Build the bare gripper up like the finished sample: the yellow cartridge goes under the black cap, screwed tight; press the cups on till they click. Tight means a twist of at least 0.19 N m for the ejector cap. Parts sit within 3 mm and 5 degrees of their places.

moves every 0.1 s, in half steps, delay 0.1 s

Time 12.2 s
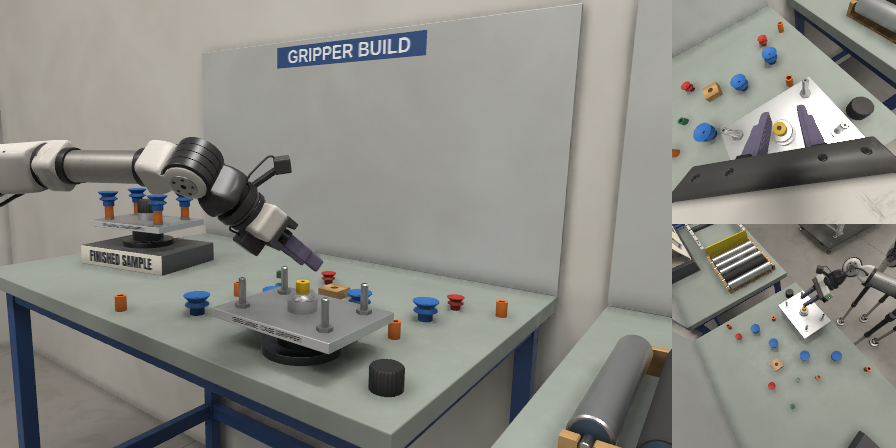C509 R493545450559570541558499418037e377504451

R573528450461436539500e702444494
R566536443454436536500
R557546433451436531500
R552552425449436525500
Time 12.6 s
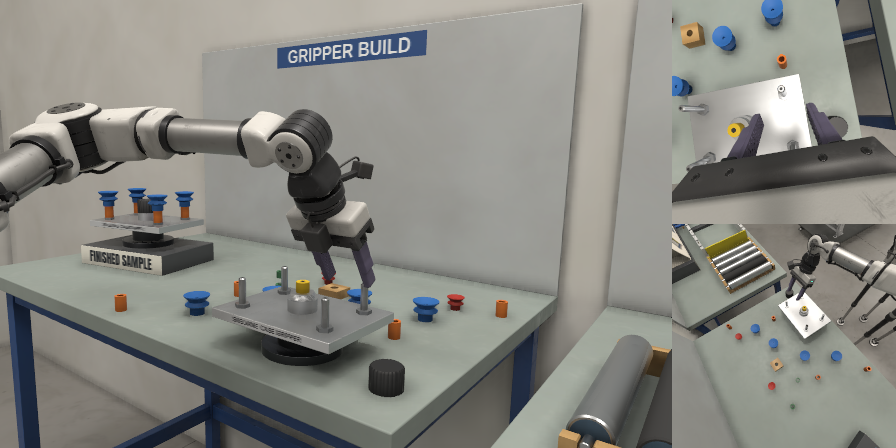C509 R507551440519592535588500452074e414499448

R542558420451442516500
R533558421456450509500
R522550437467462504500
R515534455478476502500
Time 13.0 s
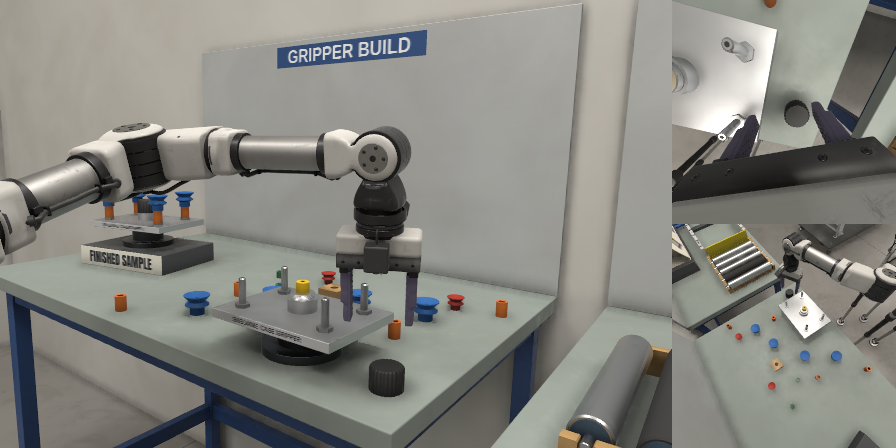C509 R515563424500600507599501489075e430508446

R507518477
R502506492
R502500499500500500500
R500500500
